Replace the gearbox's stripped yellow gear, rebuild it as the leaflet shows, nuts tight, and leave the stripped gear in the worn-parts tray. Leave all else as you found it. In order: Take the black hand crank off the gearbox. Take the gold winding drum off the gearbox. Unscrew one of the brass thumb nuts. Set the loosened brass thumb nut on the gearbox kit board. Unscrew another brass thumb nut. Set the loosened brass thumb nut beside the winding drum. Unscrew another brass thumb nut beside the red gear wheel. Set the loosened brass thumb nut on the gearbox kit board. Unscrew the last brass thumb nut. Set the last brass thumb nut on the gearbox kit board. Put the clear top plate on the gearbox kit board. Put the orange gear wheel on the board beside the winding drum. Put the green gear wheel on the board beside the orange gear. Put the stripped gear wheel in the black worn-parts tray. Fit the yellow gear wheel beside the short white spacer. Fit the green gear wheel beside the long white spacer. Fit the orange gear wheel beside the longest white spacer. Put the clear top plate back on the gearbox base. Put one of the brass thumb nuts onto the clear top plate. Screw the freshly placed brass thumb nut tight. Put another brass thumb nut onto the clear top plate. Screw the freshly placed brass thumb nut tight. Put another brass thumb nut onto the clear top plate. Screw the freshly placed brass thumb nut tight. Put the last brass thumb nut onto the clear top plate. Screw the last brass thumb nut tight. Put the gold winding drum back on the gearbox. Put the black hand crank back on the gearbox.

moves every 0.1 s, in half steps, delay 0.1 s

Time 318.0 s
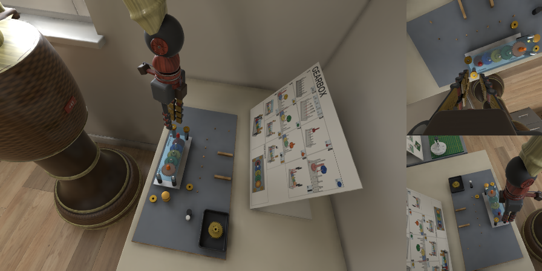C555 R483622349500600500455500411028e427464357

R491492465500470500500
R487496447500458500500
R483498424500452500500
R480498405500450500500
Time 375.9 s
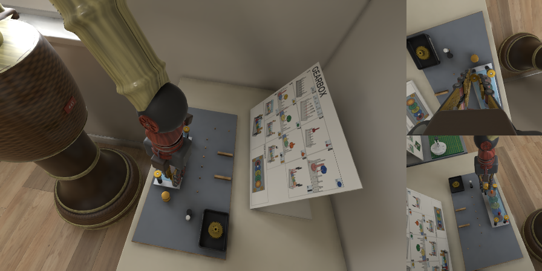C555 R487628304499600500419499559020e429475331

R499498501499620499515
R500496500500618500508
R500496500499602501500
R500496500497520500500
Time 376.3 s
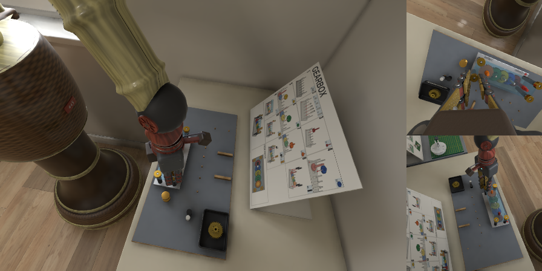C555 R487628304500600500492500600021e429475331

R499496501499430499500
R497498503501388499500
R497498503500382500500
R499496501500382500500
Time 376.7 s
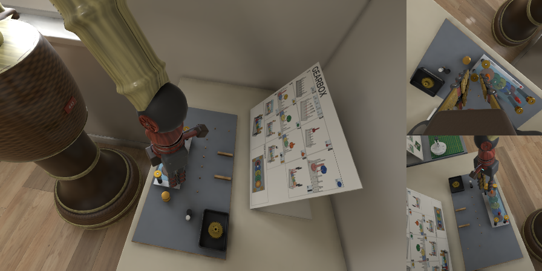C555 R487628304500600500431500572029e429475332

R497496503500380500500
R499496501500380500500
R497496503500382500500
R499496501500382500500
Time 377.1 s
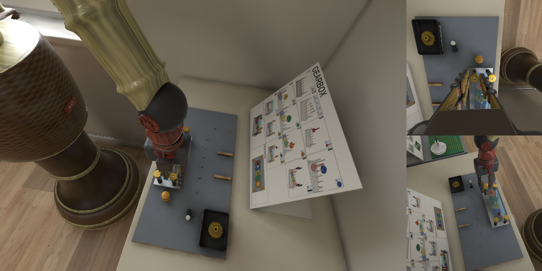C555 R487628304500600500400500491029e429475332

R499496501500382500489
R499496501501382501500
R497496503501398501500
R497498503500480500500
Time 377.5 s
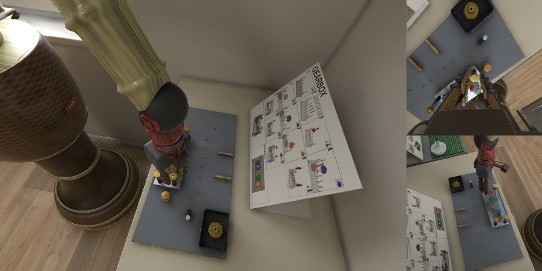C555 R487628304500600500441500419029e429475332

R499498501499570499500
R499496501499610499500
R499496501500618500500
R499496501500620500500
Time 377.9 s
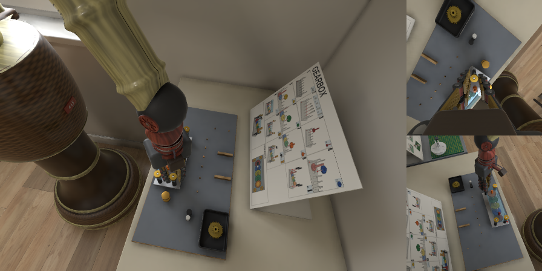C555 R487628304500600500403500474021e429475331

R500496503500620500496
R500496503499618499500
R500496503499618499500
R500496503500618500500
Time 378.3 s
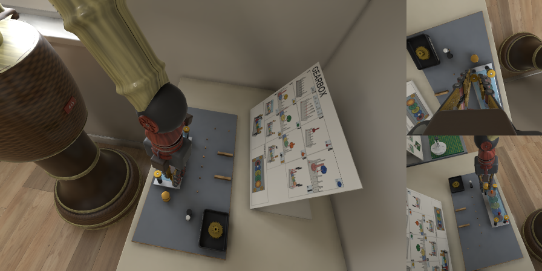C555 R487628304500600500420500560021e429475331

R500496500500618500515
R500496500499618501508
R500496500497604500500
R500496500499520499500
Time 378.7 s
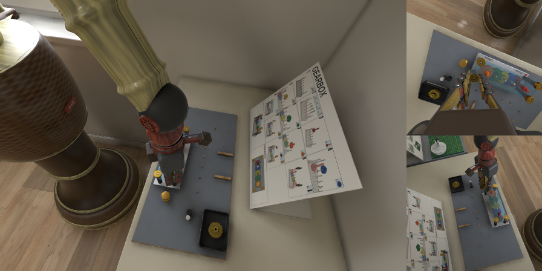C555 R487628304500600500492500600025e429475331

R497496503501430499500
R497496503500388500500
R497496503500382500500
R497498503500382500500
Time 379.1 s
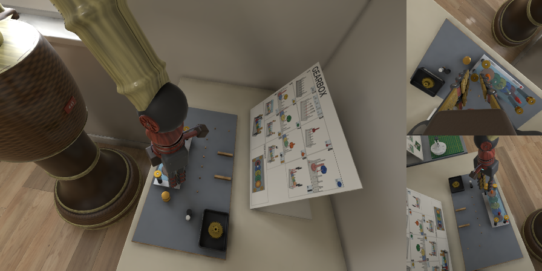C555 R487628304500600500431500572029e429475332

R499498501500382500500
R499496501500380500500
R499496501501380499500
R497496503501382499500
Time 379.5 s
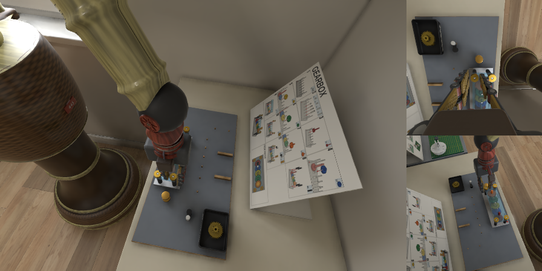C555 R487628304500600500400500491029e429475331

R496496501500382500486
R499496501500382500500
R499496501500398500489
R499496501500480500500
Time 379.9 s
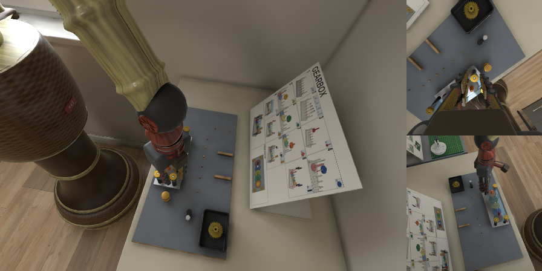C555 R487628304500600500441500419026e429475331

R499496501500570500490
R499496501499612501500
R499496501499618501500
R499496501499618499493
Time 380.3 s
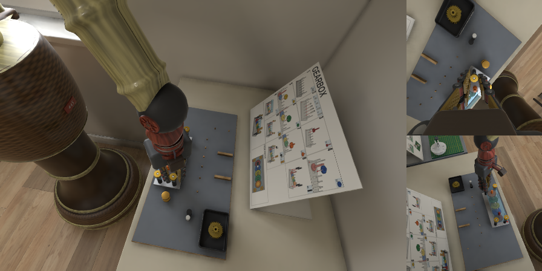C555 R487628304499600500403499474021e429475331

R499496501499620499504
R499496501500620500500
R499496501500618500500
R499496501499618501500
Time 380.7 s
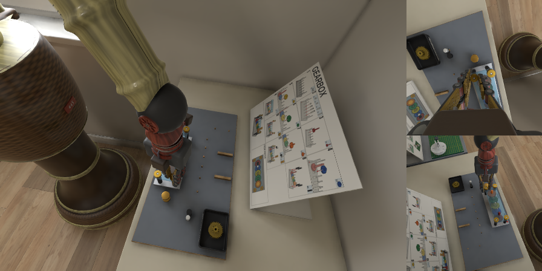C555 R487628304500600500420500559020e429475331

R499496501499618501515
R499496501499620499508
R499498501499604499500
R497498503500520500500
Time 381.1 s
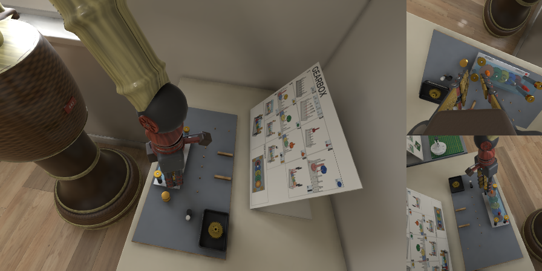C555 R487628304500600500492500600036e429475331

R497496503500430500500
R499496501500388500500
R499496501500380500500
R499496501500382500500
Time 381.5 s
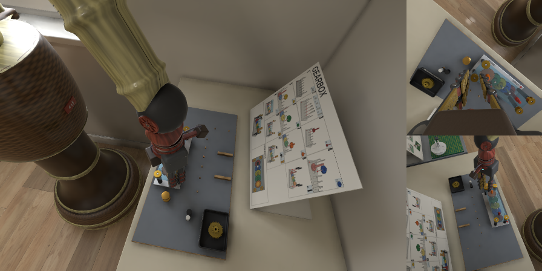C555 R487628304500600500431500572029e429475331

R497496503500382500500
R497498503500380500500
R499498501501380499500
R499496501501382499500
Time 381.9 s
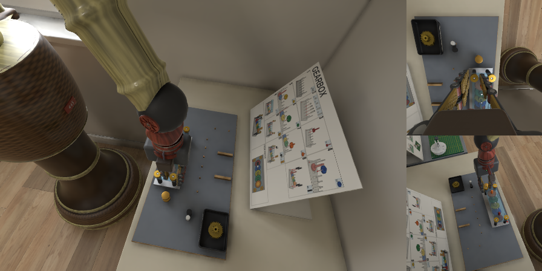C555 R487628304500600500400500491029e429475331

R499496501500382500486
R497496503500382500500
R499496501500390500500
R499496501500432500500
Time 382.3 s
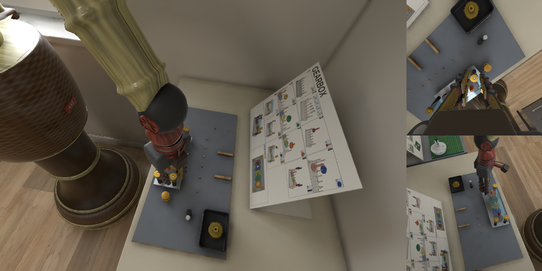C555 R487628304500600500443500418024e429475331

R499496501500476500500
hold
hold
R499496501500500500493
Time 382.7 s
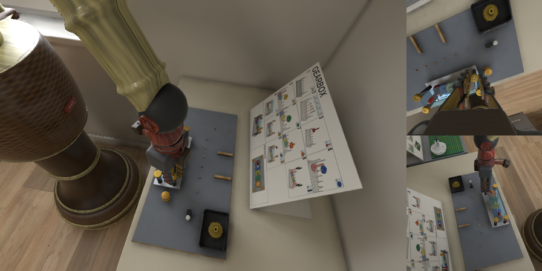C555 R487628304500600500452500412020e429475331

R499496501500500500504
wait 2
R499496501499550499500
R499496501499600499500
R499496501500618500500
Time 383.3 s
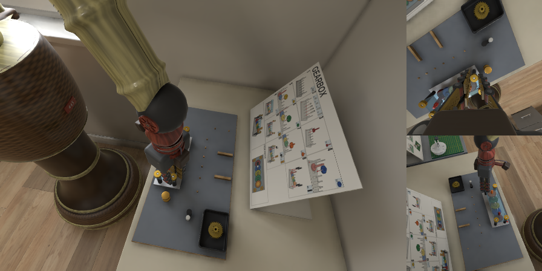C555 R487628304500600500424500435021e429475331

R499496501500618500500
R500496500500620500500
R500496500499620499500
R499496501497620500500
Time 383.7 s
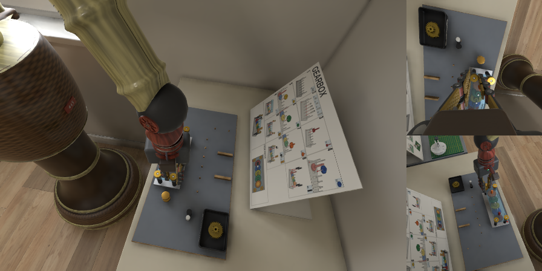C555 R487628304500600500402500518021e429475331

R500496500499620501500
R499496501500620500500
R497496500499612499500
R497496500499572499500
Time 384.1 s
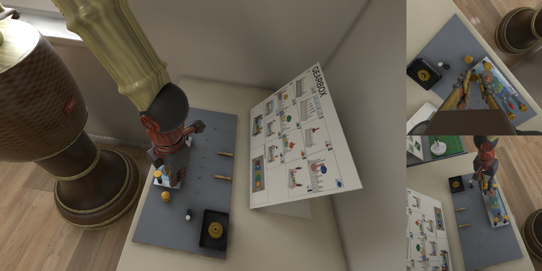C555 R487628304500600500451500587021e429475331

hold
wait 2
R497496500500502500515
R497496500500500500508
hold
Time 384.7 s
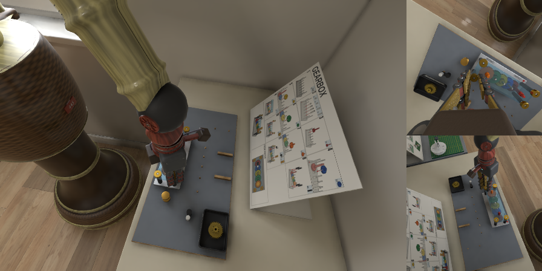C555 R487628304500600500461500592020e429475331

hold
hold
hold
hold
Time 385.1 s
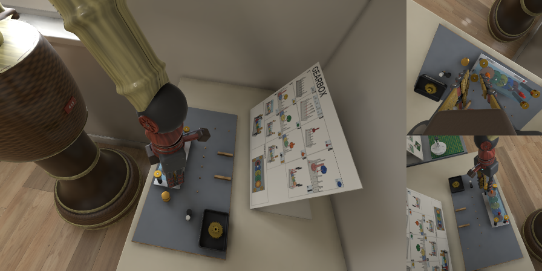C555 R487628304500600500461500592028e429475331

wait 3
R500490503
R499480501
R499466501
R497458503500500500508
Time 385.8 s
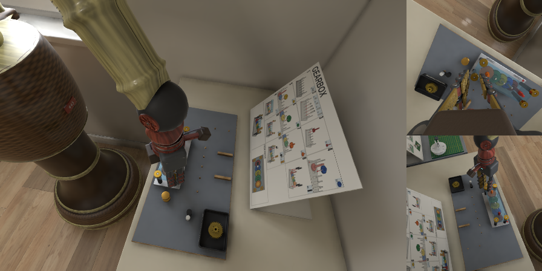C555 R487626304500600500461500592028e428473332

R497464500500490500500
R495478494500474500500
R487494482500446500500
R482506471500420500500
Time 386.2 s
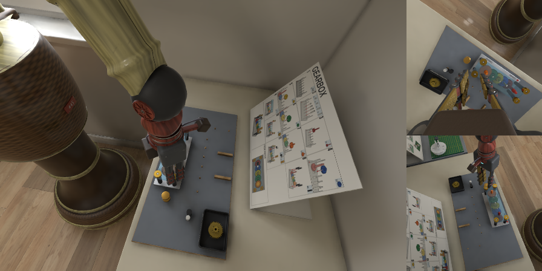C555 R486620303500600500448500585036e426470332

R478510466500406500500
R478510466500406500500
R482506474500424500500
R488502487500448500500
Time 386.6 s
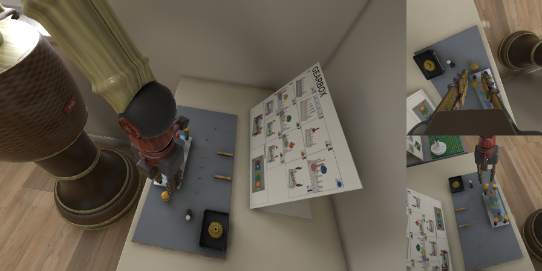C555 R482622295500600500406500534036e424471327

R495498494500472500500
R497496500
hold
hold
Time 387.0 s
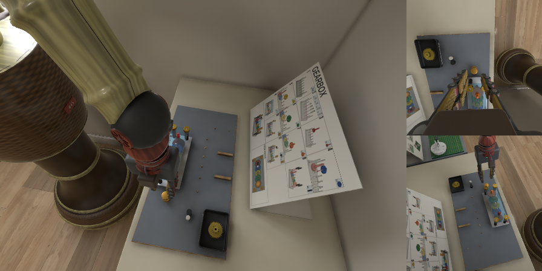C555 R481623293500600500401500517036e424472326

R499502501
R499510501
R499522501
R499534501
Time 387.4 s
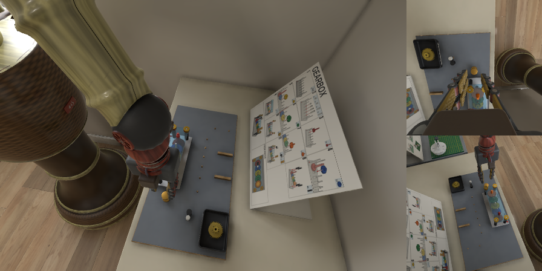C555 R481626293500600500401500517036e425474326

R496544501
R497546503
R497542503
R497536503
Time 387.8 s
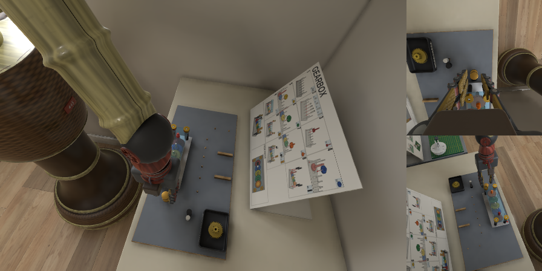C555 R481636293499600501401499517036e429481324

R499524501
R499514501499500499478
hold
hold
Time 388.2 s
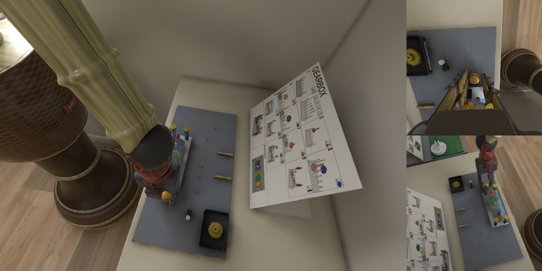C555 R481641293500600500401500517035e430484323

hold
hold
hold
hold
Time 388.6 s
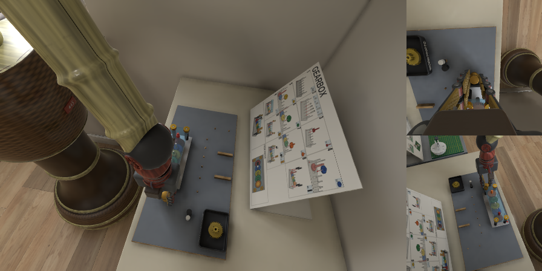C555 R481640293500600500401500517022e430484323

hold
hold
R499498501500500500490
hold
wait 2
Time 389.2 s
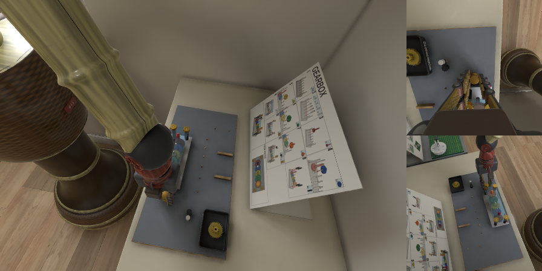C555 R481641293500600500401500517022e430484323

hold
hold
hold
R499486501
R497470503
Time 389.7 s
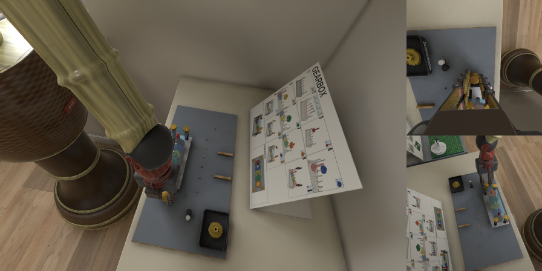C555 R481640293500600500401500517022e430484323

R498448504
R498432504
R500424503
R500424506
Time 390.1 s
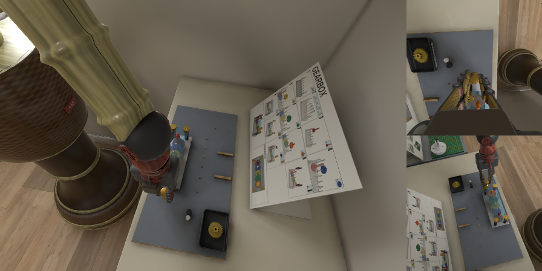C555 R481629293501600500401501517022e425474326

R499434525
R502446547
R503470570
R506492578
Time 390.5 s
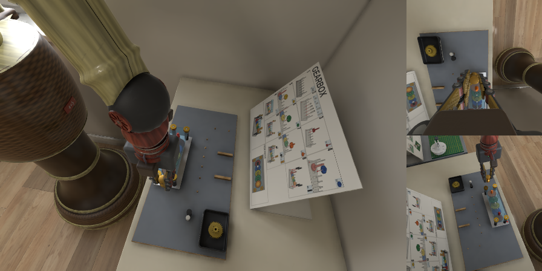C555 R482616300500600500401501517022e422465333

R502508562
R501510537
R498506515
R497502503
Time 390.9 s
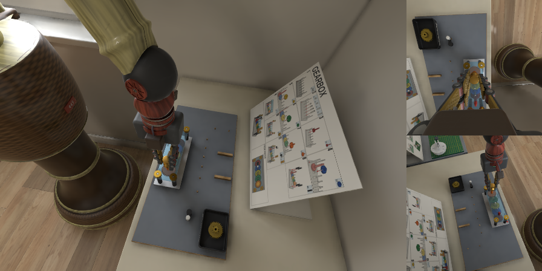C555 R482618312500600500401500517022e424466337

R497500500
hold
hold
hold
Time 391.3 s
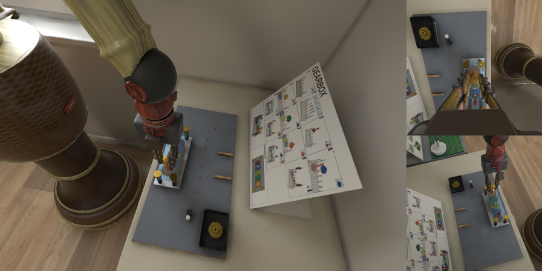C555 R482619312500600500402500517022e424466337

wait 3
R497498500
R499502499
R497506497
R499508499
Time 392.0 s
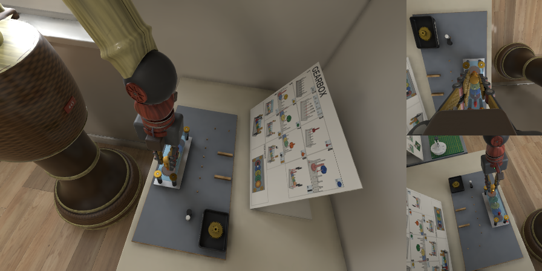C555 R482620311500600500401500517022e424467337

R497508500
R499508501
R499508501
R497508503
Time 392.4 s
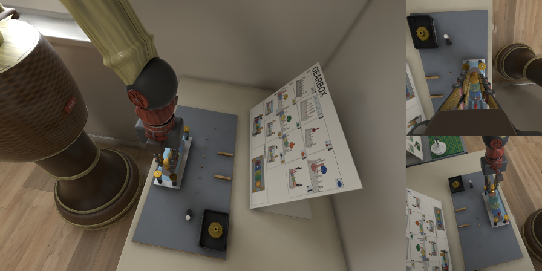C555 R482623311500600500401500517022e426468336

R497506503
hold
hold
R499500501
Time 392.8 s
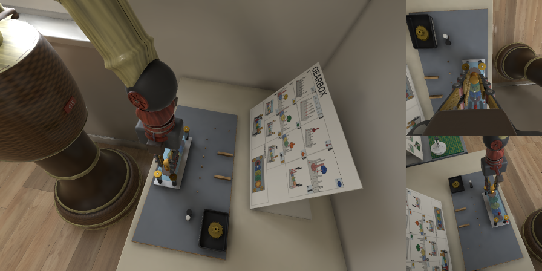C555 R482623311500600500401500517022e426469336

R499498501500500500515
hold
hold
hold
hold
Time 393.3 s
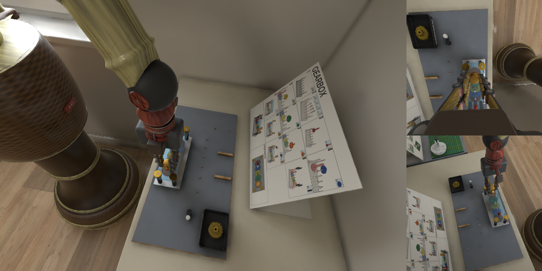C555 R482623311500600500401500517025e426469336

hold
hold
hold
hold
R497496500
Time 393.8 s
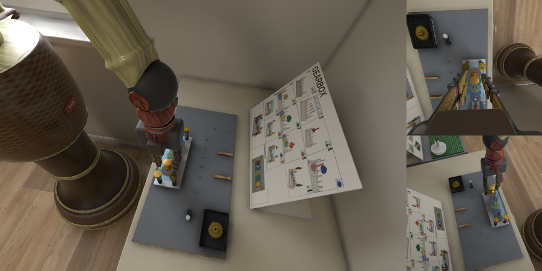C555 R482623311500600500401500517037e426469336

hold
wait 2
R499486501
R499474501
R499458501
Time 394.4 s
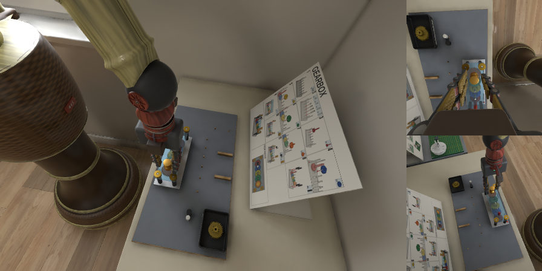C555 R482622311500600500401500517037e425467336

R497450503500500500491
R502456496
R508472488
R517494471
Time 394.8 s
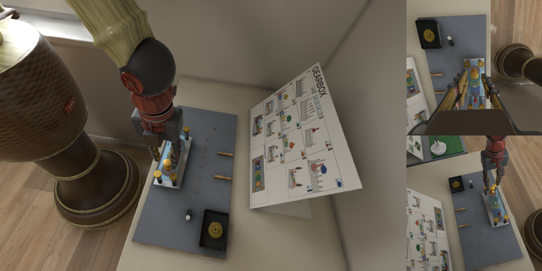C555 R483613310500600500401500517037e422463337

R528512453500498500500
R538528434
R544540420499498499500
R543554422499498499500
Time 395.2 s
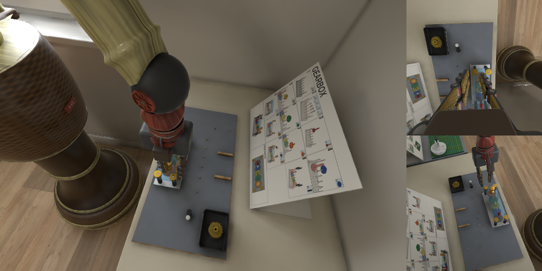C555 R490617299500600501401499516028e428472329

R538562431499498499500
R528558448
R519546467497498497500
R508528485
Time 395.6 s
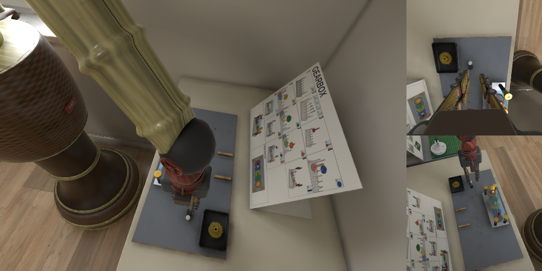C555 R498631284499600501401499515028e434487321

R502516496
R500504500
hold
hold
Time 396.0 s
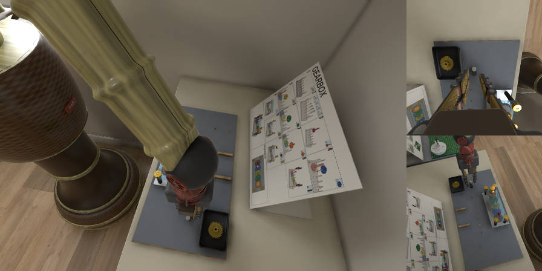C555 R499634283500600500401500514028e435490320

R497504503
R497514503500502500500
R497526503
R499532501
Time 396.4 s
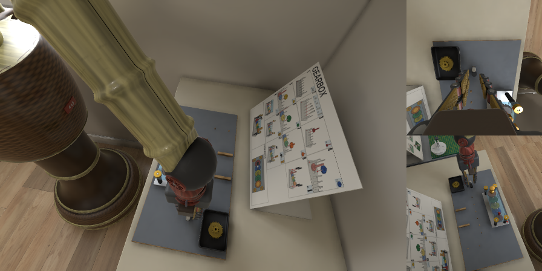C555 R499637283500600500401500515028e436492320

R499526501
R499516501500500500480
R497506503
hold
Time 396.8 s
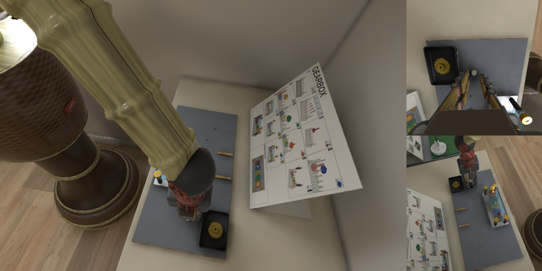C555 R499643283500600500401500515028e437496319

hold
hold
hold
R499496501
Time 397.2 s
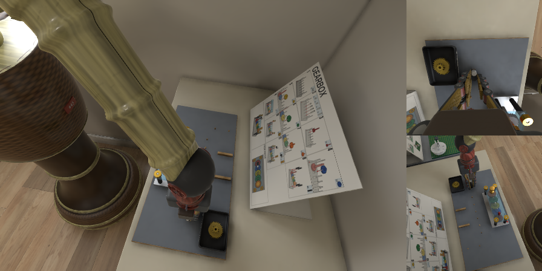C555 R499643283500600500401500515015e437496319

hold
hold
hold
hold
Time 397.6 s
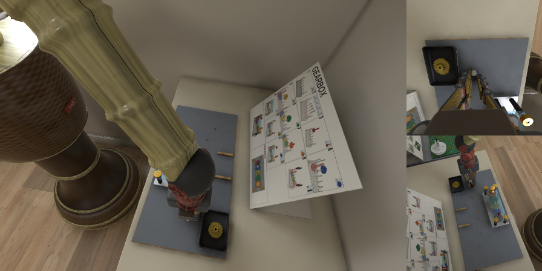C555 R499643283500600500401500515014e437496319

hold
R499486501
R499472501
R499452501
R497436505
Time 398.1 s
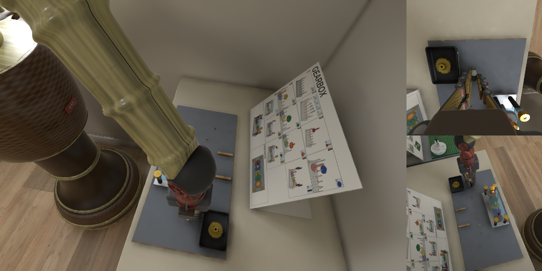C555 R499638283500600500401500515014e436492320

R495426515
R493426531
R492432551
R486442571500502500500
